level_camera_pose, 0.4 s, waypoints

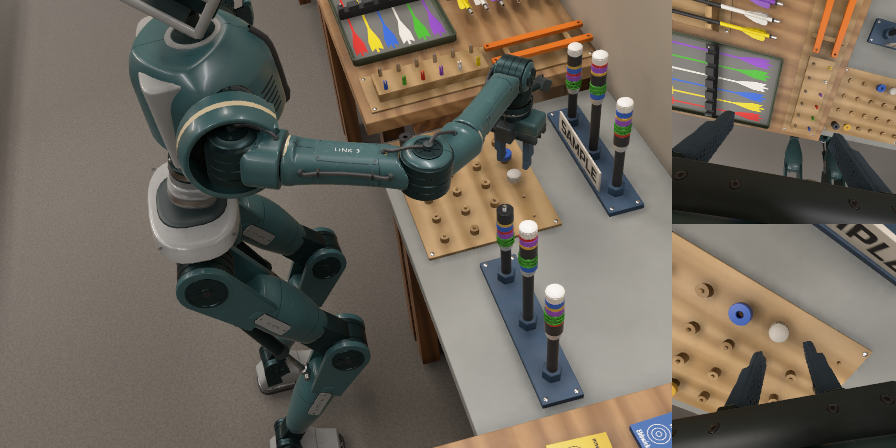R 165 1192 1270, -1 100 1, 82 1 -57, 44. L 27 873 1671, 0 100 0, 21 0 -98, 110. Base. Camera 2049, -11 72 69, 99 16 0
R541798568499600501582501443044 L507718668500600500521500402110 B500500500

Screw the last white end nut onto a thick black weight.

R542800570499600501587501450044
